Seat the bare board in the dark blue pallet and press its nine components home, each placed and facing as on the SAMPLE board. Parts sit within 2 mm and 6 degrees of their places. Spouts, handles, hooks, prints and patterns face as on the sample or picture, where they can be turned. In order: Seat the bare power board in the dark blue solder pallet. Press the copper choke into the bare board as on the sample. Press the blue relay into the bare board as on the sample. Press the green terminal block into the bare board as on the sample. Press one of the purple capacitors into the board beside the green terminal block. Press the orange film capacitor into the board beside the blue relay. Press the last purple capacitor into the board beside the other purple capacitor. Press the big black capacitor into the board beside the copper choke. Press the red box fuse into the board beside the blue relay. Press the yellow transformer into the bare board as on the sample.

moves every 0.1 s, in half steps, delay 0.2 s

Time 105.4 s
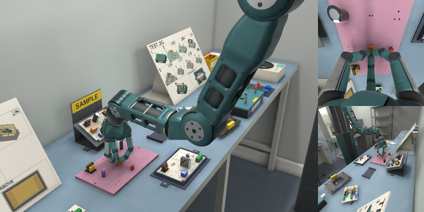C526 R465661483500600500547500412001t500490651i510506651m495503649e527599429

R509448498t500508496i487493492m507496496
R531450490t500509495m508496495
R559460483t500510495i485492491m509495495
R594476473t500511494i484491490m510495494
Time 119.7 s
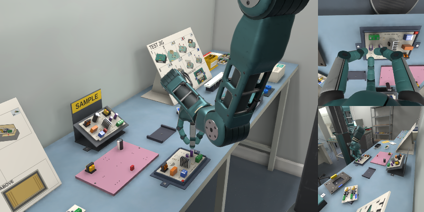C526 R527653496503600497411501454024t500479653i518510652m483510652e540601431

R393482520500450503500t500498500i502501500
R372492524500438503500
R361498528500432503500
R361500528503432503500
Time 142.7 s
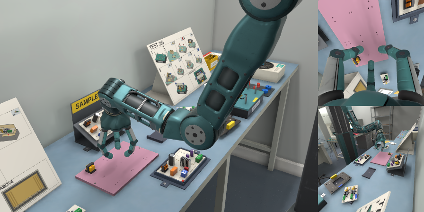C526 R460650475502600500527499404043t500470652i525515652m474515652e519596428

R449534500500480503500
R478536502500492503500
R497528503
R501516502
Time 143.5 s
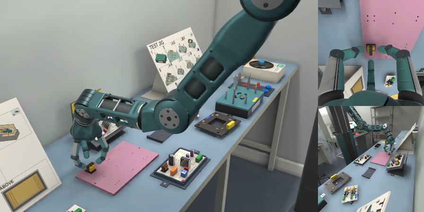C526 R443659475500600500546500411043t500470652i525515652m474515652e510591431

R500506500t500504500i496498500m504498500
R501514502498500501500
R500522500
R500524500t500504500i496498500m504498500
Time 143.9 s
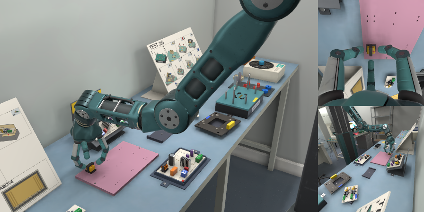C526 R443660475500600500546500411037t500473652i523513652m476514652e510591431

R500518500i496498500m504498500
R500510500t500504500i496498500m504498500
R500504500t500504500i496498500m504498500
Ri496498500m504498500
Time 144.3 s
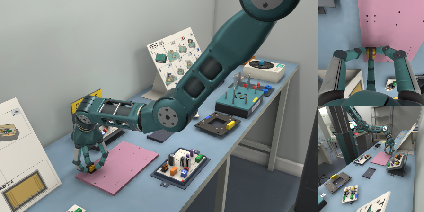C526 R443664475500600500546500411028t500477652i519511652m480511652e509591431

Rt500499500i501500500m504498500
Rt500503498i494497497m505497497
Rt500511495i485491492m514492492
Rt500514494i482490490m515491491
Ri484490491
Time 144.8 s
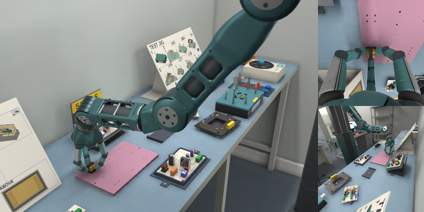C526 R443664475500600500546500411023t500479651i517510652m484509652e509591431

hold
hold
Rm513492493
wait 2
R501496502
R501490502
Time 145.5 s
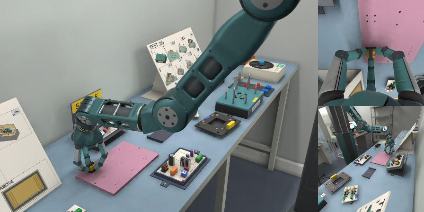C526 R443664475500600500546500411022t500480651i517510652m485509651e509591431

R500478500
R500464500i485490491m513492493
R503452500500502500500i485490491
R508446504500506500500i485489491
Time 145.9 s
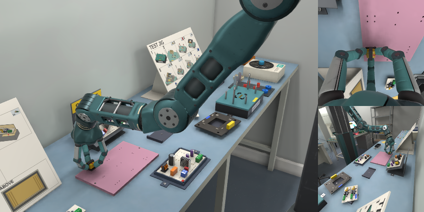C526 R443660475500600500546500411022t500480651i517510652m485509651e510592431

R532450510500520500500t500514494i483488490m515491492
R562462519499538498500t500516492i481487488m517489490
R596478530499556498500t500518491i479485486m519488488
R620490536499570498500i479485486m519488488
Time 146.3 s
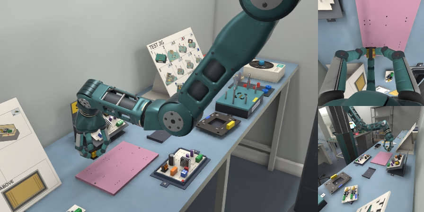C526 R450650477499600500533500406021t500480651i517510651m485509651e515594430

R632498539500580497500i479485486
R637500541500582497500i479485486
R637500541502582499500i479485486
R635500542502582499500i479485486
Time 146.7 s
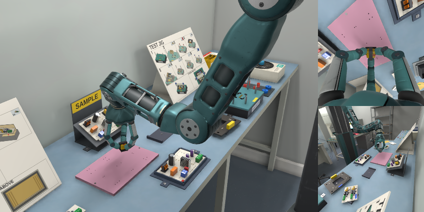C526 R477648485499600500479500402021t500480651i516509651m485509651e526599429

R635502542500580497500i479485486
R632502542499578498500i479485486
R616506535499570498500i479485486
R594514530500556497500i479484486m518488489
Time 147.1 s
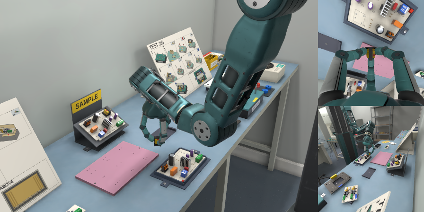C526 R505648493499600500428499430021t500480651i516509651m485509651e534601431

R558528520500536497500i479484486m518488489
R526540510500516497500i479484486m518488489
R507544502i479484486m518488489
R502540499i480484486m518488489
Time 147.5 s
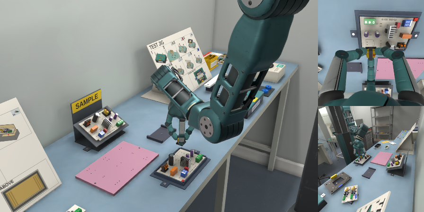C526 R519654498500600500412500453021t500480651i516509651m485509651e537600433

R500528500500500500500i480484486m518488489
R500514500i480484486m518488489
R498504501i480484486m518488489
Ri480484486m518488489
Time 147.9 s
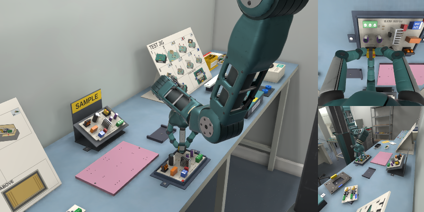C526 R519660498500600500411500454021t500480651i516509651m485509651e537600433

R500500500i480484486m518488489
Ri480483486m518488489
Ri480483486m518488489
R497502500500502497500i480483486m518488489
R496506501499502493500i480483486m518488489
R496506501i480483486m518488489
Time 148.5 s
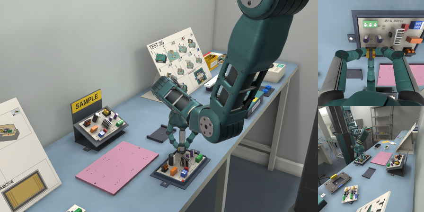C526 R519660498500600500411500454021t500480651i516509651m485509651e537600433

R497506500499500498500i480483486m518488489
R500508500i480483486m518488489
R502510499i480483486m517488489
R503512497i480483486m517488489
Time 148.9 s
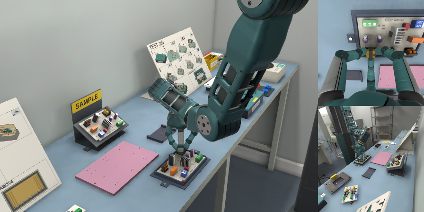C526 R518662498503600499411503454021t500480651i516509651m485509651e536600434

R500514497t501518491i480483486m517488490
R500512497i480483486m517488490
Rt501518491i480483486m517488490
Rt501518491i480483486m517488490
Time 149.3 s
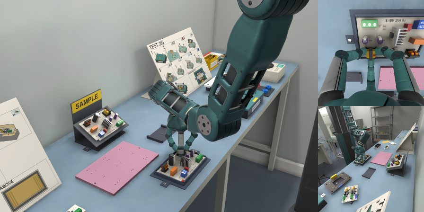C526 R518663498503600500411503454021t500480651i516509651m485509651e536600434

Rt501518491i480483486m517488490
Rt500514494i484487491m513491493
R500506497t500505498i495495497m505497498
R502504499t500499500i501500500m499500500
R500504500t500499500
R500502500t500498500i501501500m499501500
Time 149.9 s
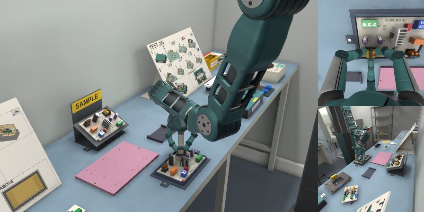C526 R518663498503600500411503454023t500479651i517510651m484509651e536600434

Rt500498500i501501500m498501500
R502500499t500494500i505503500m493504500
R502498499t500487501i512507501m487507501
R500492500t500483501i516509501m484509501
R500480500t500485501i515509501m485509501
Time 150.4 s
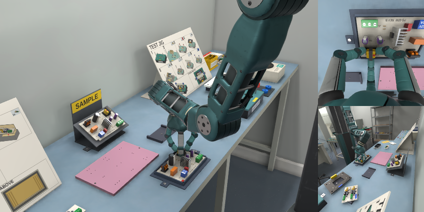C526 R518664498503600499411503454032t500474652i521512652m480511651e536600434

R500468500t500491500
R500454500i507504500
R500442500i502501500
R500436500
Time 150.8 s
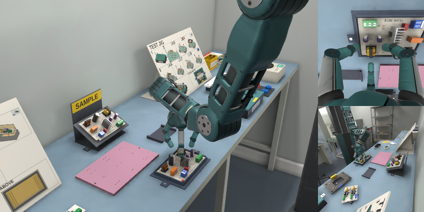C526 R518659498503600499411503454067t500458653i536521653m464521652e536600434

R500438500
R500450500
R500462500
R500476500
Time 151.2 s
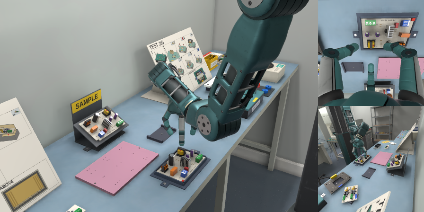C526 R518646498503600500411503454069t500457652i538522653m463521652e536600435

R500488500
R500496500
hold
hold
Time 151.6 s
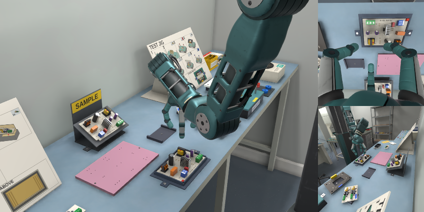C526 R518641497503600499411502454069t500457652i538522653m463521652e535599436

hold
hold
hold
hold
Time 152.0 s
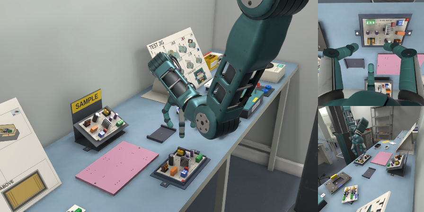C526 R518641498503600499411503454069t500457652i538522653m463521652e535599436

hold
hold
hold
hold
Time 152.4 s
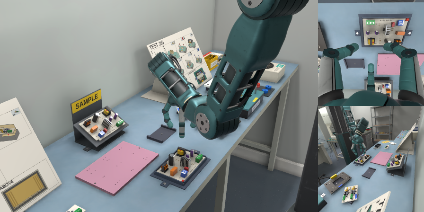C526 R518641498503600499411503454069t500457652i538522653m463521652e535599436

done
